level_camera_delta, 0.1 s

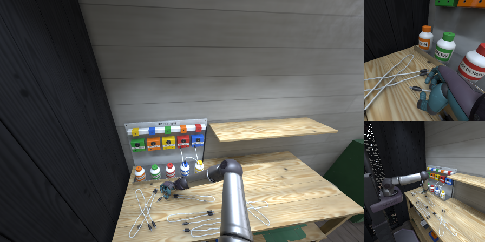R -137 891 519, -42 85 -33, -62 0 79, 13, tips 17 28 106, 17 67 108, 6 43 74, -10 40 66, -22 39 60. Base. Camera 928, 0 47 88, 100 0 0

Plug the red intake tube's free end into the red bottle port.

R497504499500498500499t500500500i500500500m500500500r500500500l500500499
